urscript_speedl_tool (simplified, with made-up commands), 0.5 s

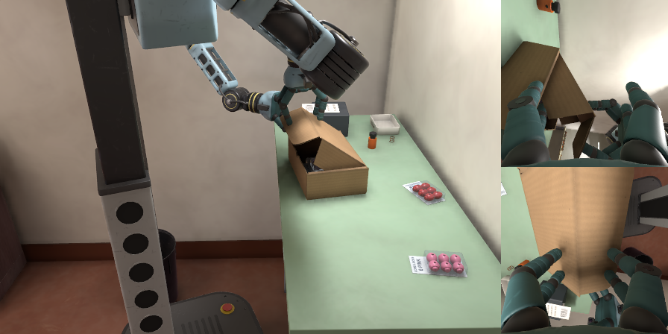R 119 436 1079, 7 100 1, -99 8 -13, 63, tips 19 -39 131, 19 40 131, -19 38 131, -19 -39 131. L 133 461 1167, 86 1 -51, 10 -98 15, 112, tips 18 66 131, 19 -66 131, -19 -65 131, -19 66 131. Base. Camera 600, -2 48 88, 100 4 0

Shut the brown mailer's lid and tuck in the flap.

right: speedl(in_tool([0.000, -0.043, 0.044, 0.06, -0.01, 0.00]), a=5)
right: rq_move(114)
right: set_thumb([0.000, 0.000, 0.000])
right: set_index([0.000, -0.003, 0.000])
right: set_middle([0.000, 0.002, -0.001])
right: set_ring([0.000, 0.000, 0.000])
left: speedl(in_tool([0.000, 0.000, 0.000, 0.00, 0.00, 0.00]), a=5)
left: rq_move(0)
left: set_thumb([0.000, 0.000, 0.000])
left: set_index([0.000, 0.000, 0.000])
left: set_middle([0.000, -0.002, 0.000])
left: set_ring([0.000, 0.000, 0.000])
set_base([0.000, 0.000, 0.000])
